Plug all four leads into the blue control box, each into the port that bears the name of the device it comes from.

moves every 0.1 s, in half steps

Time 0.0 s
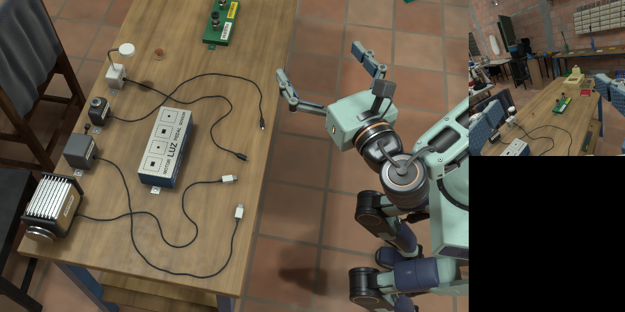C558 R535658394464507593593493536138e629628377

hold
B505502500
B518506500
B532511500
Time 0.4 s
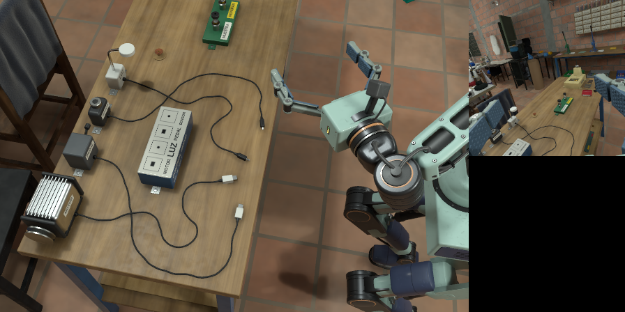C558 R533657394464507593593494536138e626628377

B541515500
B541515500
B532511500
B516505500
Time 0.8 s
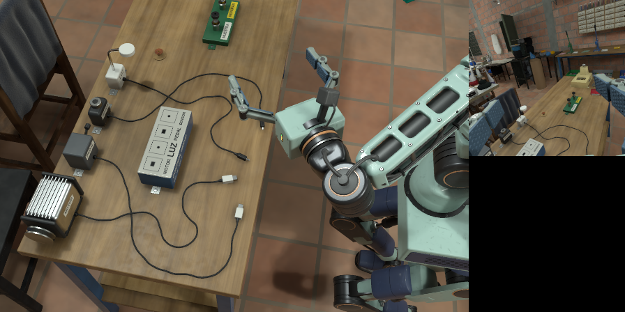C558 R513658391465507593593493536138e609628374

hold
hold
hold
hold
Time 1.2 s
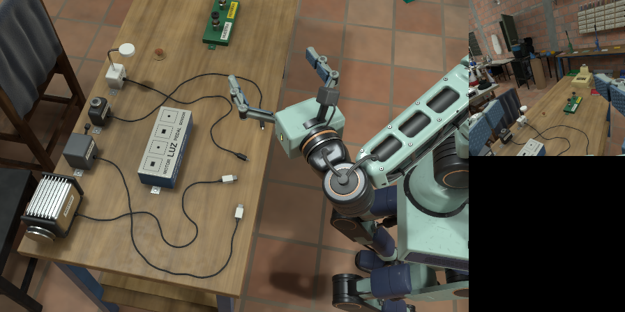C558 R514658391464507593593493536138e608628374

hold
R496510500495506497460
R491522500488512496460
R487534500482516495460
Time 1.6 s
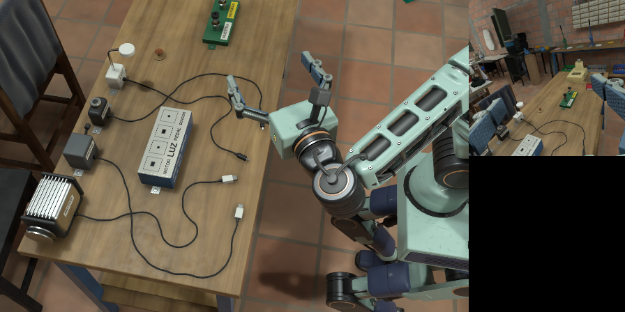C558 R513661391470513594595494531126e604628374

R486538502478520495460
R483544503474522494460
R479550503471524494460
R479550503472526497460e435522500
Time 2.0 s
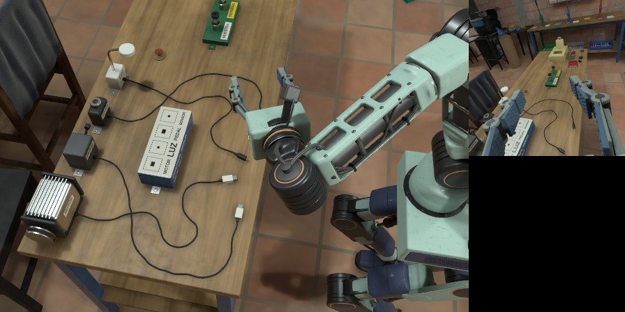C558 R509671391488533593599494515069e590632376

R477552502474526498460e444522491
R477552502473524500473e450522488
R477552502472526502500e454522488
R476554503474526502500e453524492
